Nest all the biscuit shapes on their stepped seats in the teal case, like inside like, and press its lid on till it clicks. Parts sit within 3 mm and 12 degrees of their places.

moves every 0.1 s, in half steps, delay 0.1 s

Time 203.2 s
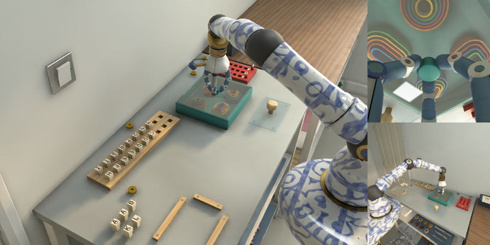C540 R528696542501600499524500597022t500482646i516509646m482510646e549612467

R500532500
R500532500
R500534500
hold
R500532500498500498500
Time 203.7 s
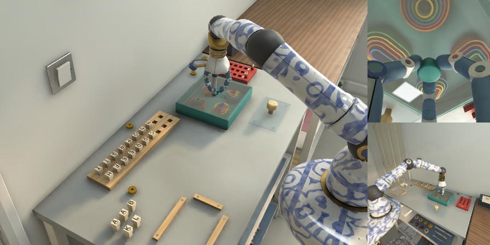C540 R528696542500600500524500597022t500483645i516510645m482511645e549612467

R500524500
R500516500
R500508500
R500502500
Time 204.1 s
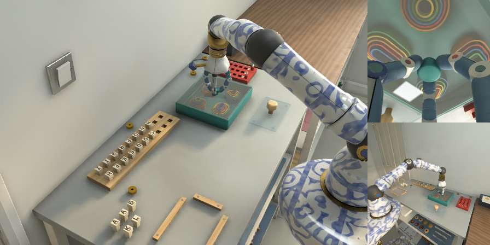C540 R528696542501600499524500597022t500483645i516510645m482511645e549612467

R500498500
R500496500
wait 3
R500498500t500519490i476486485m524485485
Rt500507497i491495496m509495496
Rt500499500i501500500m500500501
Rt500499500i501500500m499501500
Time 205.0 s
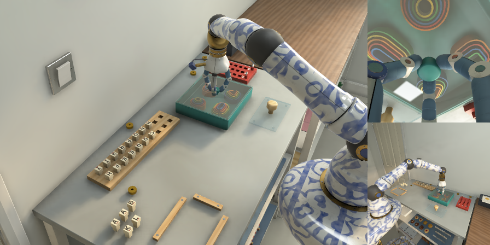C540 R528696542501600499524501597024t500481646i516510646m482512646e549612467

Rt500499499i501501499m499501499
Rt500498499i501501499m499501499
Rt500494500i505503500m496502500
Rt500490500i509505500m491504500
Rt500491501i508504501m493503500
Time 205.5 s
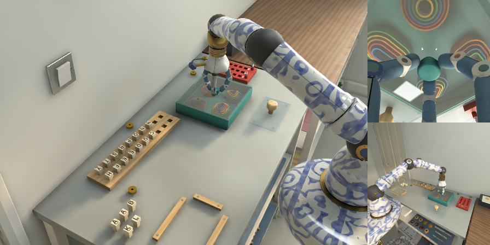C540 R528695542501600499524501597033t500476646i520513646m478514646e549612467

hold
hold
R500490500
R502476500i501500500
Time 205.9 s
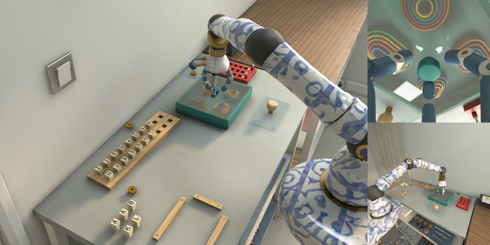C540 R528696542501600499524501597047t500469646i527516646m472516646e549612467

R504456497e501486490
R505436493
R506422485
R514420480
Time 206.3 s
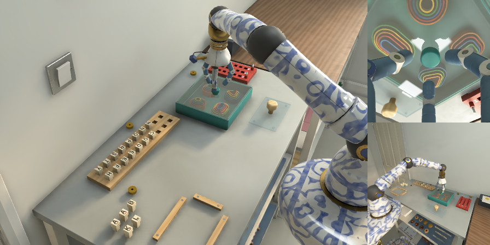C540 R529684541501600499524501597047t500469647i527516646m472516646e551606464

R517428478
R515442480
R510462485
R505478491
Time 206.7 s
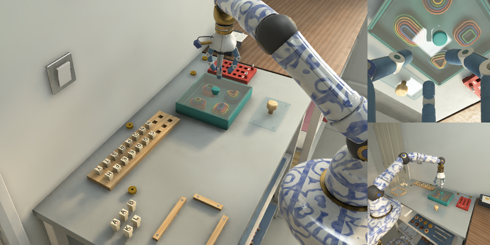C540 R532671537501600499524501597047t500469647i527516646m472516646e553599460

R504490497
hold
R500500500
hold
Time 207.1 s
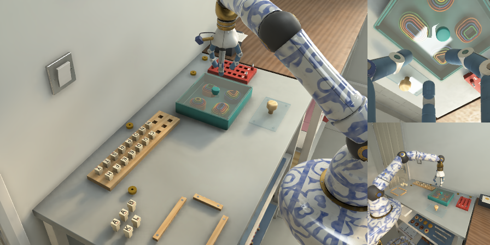C540 R533668536501600499524501597047t500469647i527516646m472516646e554597459

hold
hold
hold
hold
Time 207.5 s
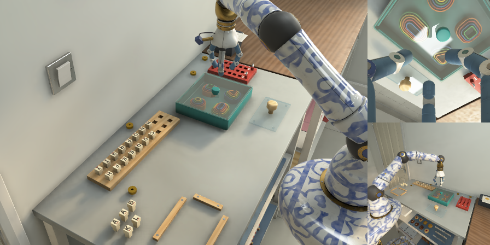C540 R532668536501600499524501597047t500469647i527516646m472516646e554597459

hold
hold
hold
hold
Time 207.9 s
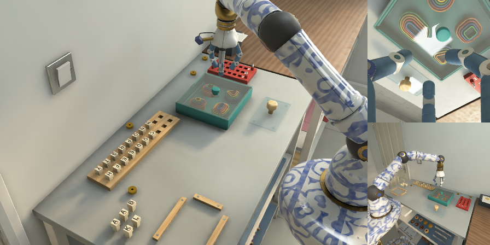C540 R532668536501600499524501597047t500469647i527516646m472516646e554597459

done
